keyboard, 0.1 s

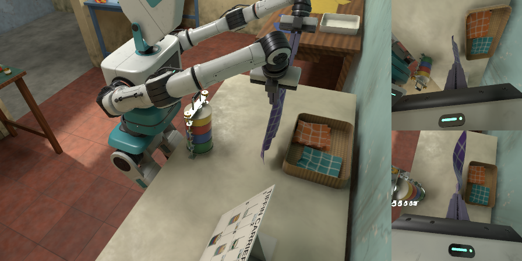R 221 527 723, 19 89 41, 91 0 -41, 2. L 330 526 960, -21 87 -46, 91 -1 -42, 2. Base. Camera 855, -4 66 75, 100 6 0

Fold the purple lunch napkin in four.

R> x2 L> x2
